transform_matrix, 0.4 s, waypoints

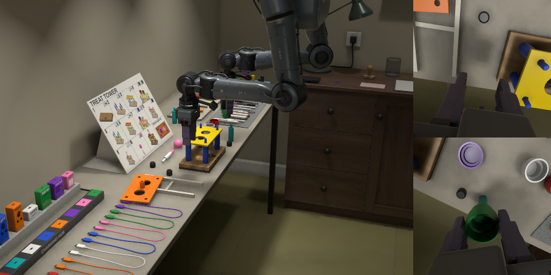R 296 -155 143, 1 0 -100, 65 -76 0, 42. L 323 210 147, 0 0 -100, 0 -100 0, 40. Base. Camera -353 2003 926, 30 -88 -37, -95 -32 0
right matrix: 0.763 0.646 0.005 0.296 0.646 -0.763 0.001 -0.155 0.005 0.002 -1.000 0.143; gripper: 0.042
left matrix: 1.000 -0.004 0.000 0.323 -0.004 -1.000 -0.001 0.210 0.000 0.001 -1.000 0.147; gripper: 0.040
base: 0.000 0.000 0.000

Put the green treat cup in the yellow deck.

right matrix: 0.815 0.580 0.004 0.310 0.580 -0.815 0.005 -0.064 0.006 -0.002 -1.000 0.163; gripper: 0.041
left matrix: 1.000 -0.004 0.000 0.322 -0.004 -1.000 0.003 0.287 0.000 -0.003 -1.000 0.152
